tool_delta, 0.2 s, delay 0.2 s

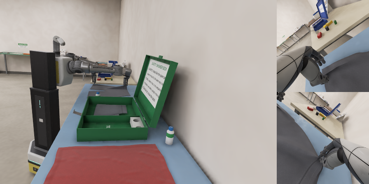R -137 503 2129, 0 100 0, -20 0 98, 0, tips 20 55 130, 26 64 136, 6 60 135, -11 55 131. L -559 510 2206, -1 100 2, 22 2 -97, 42, tips 14 -22 134, 25 -80 135, 7 -80 135, -11 -81 131. Base. Camera 557, 2 26 96, 100 -8 0

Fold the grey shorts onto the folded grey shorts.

R500500500t503530480i494471486m499488494r500500500 L500499523500500500517t499509500i500492500m500492500r500492500 B500500500
